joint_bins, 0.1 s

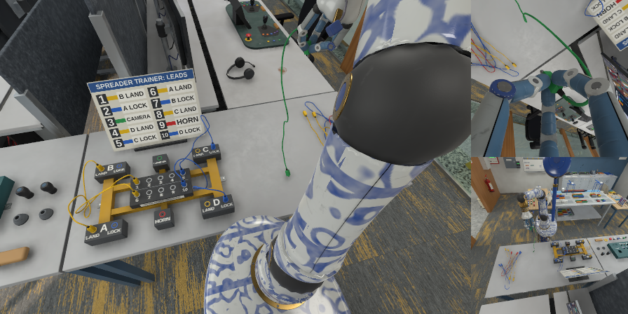R joints 23 4 -8 75 17 87 -57, 467 -157 1325, 35 13 -93, 82 44 37, 6, tips 0 -8 145, 12 5 146, -12 5 146. Torso joints 569. Base. Camera 10 134 1584, 56 -13 -81, -23 -97 0

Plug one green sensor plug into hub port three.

130 126 126 122 137 130 136 0 128 128 128 128 128 128 128 128 128 128 128 128 128
